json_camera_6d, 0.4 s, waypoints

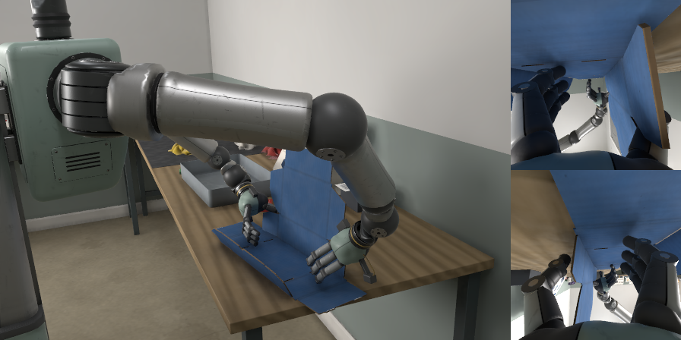R 187 233 1160, -30 56 77, -86 18 -47, 79, tips 0 -49 145, 23 48 147, 0 47 147, -23 47 147. L 45 175 1374, 47 67 -58, 88 -29 37, 85, tips 0 52 145, 23 -52 146, 0 -50 147, -23 -50 147. Base. Camera 1425, -5 -96 -29
{"right": {"position": [0.187, 0.233, 1.160], "rotation": [0.406, 0.807, -0.429, -0.862, 0.182, -0.473], "gripper": 0.079, "thumb": [0.000, -0.049, 0.145], "index": [0.023, 0.048, 0.147], "middle": [0.000, 0.047, 0.147], "ring": [-0.023, 0.047, 0.147]}, "left": {"position": [0.045, 0.175, 1.374], "rotation": [-0.077, 0.681, 0.729, 0.882, -0.295, 0.368], "gripper": 0.085, "thumb": [0.000, 0.052, 0.145], "index": [0.023, -0.052, 0.146], "middle": [0.000, -0.050, 0.147], "ring": [-0.023, -0.050, 0.147]}, "base": [0.000, 0.000, 0.000]}

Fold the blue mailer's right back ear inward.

{"right": {"position": [0.120, 0.235, 1.163], "rotation": [0.390, 0.828, -0.403, -0.866, 0.181, -0.466], "gripper": 0.079, "thumb": [0.000, -0.049, 0.145], "index": [0.023, 0.048, 0.147], "middle": [0.000, 0.047, 0.147], "ring": [-0.023, 0.047, 0.147]}, "left": {"position": [0.042, 0.189, 1.376], "rotation": [-0.060, 0.671, 0.739, 0.872, -0.326, 0.366], "gripper": 0.084, "thumb": [0.000, 0.051, 0.144], "index": [0.023, -0.048, 0.148], "middle": [0.000, -0.051, 0.147], "ring": [-0.023, -0.051, 0.147]}, "base": [0.000, 0.000, 0.000]}
